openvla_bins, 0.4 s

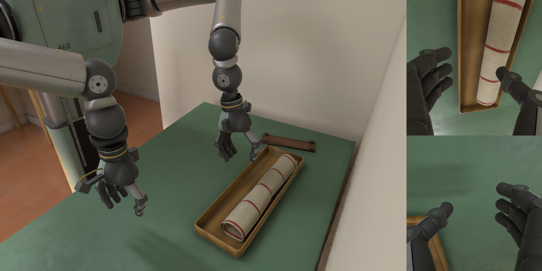R -183 164 652, 3 84 54, -83 -28 49, 57, tips 0 -38 145, 23 37 147, 0 37 147, -23 37 147. L 111 56 790, 21 89 41, 78 11 -62, 59, tips 0 39 145, 23 -37 147, 0 -37 147, -23 -37 147. Camera 601, -3 -84 -54

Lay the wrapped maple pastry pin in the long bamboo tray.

128 128 128 128 128 128 116 128 128 128 128 128 128 128 128 128 128 128 128 114 113 130 127 129 130 119 128 128 128 128 128 128 128 128 128 128 128 128
